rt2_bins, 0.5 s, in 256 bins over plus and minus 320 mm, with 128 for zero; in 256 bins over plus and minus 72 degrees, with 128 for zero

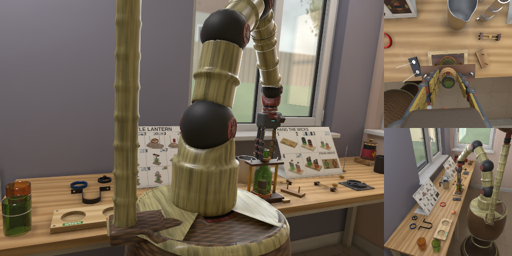R 422 -439 205, 0 0 -100, 4 -100 0, 48. Base. Camera -538 235 486, 93 -32 -16, -32 -95 6

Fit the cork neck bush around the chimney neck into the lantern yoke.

0 128 128 126 128 128 128 182 128 128 128
